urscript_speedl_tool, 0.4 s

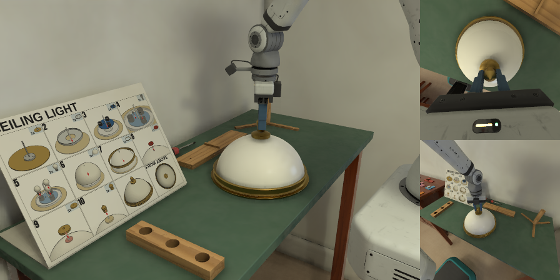R 138 338 980, 0 100 1, 11 -1 99, 27. Base. Camera 497, 0 37 93, 100 1 0

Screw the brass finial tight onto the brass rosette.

speedl(in_tool([0.000, 0.001, 0.000, 0.00, 0.00, 0.79]), a=5)
rq_move(158)
set_base([0.000, 0.000, 0.000])
